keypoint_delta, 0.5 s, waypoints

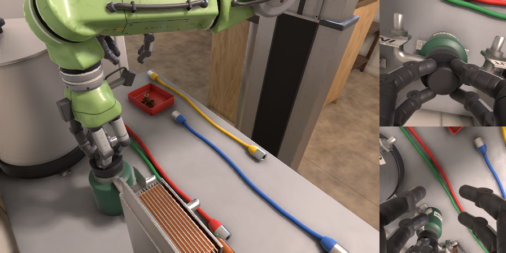R -130 264 554, 0 100 0, 99 0 13, 37, tips 18 -26 147, 18 27 147, -18 27 147, -18 -26 146. L -154 366 358, 0 100 0, 75 0 -66, 14, tips 19 15 145, 18 -15 145, -18 -15 145, -18 16 145. Base. Camera 1275, 1 65 76, 100 -1 0

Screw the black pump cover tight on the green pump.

R500500500496500499505500501t500500500i500500500m500500500r500500500 L500500500470499502529499497t499486493i500521489m500521490r500479491 B500500500
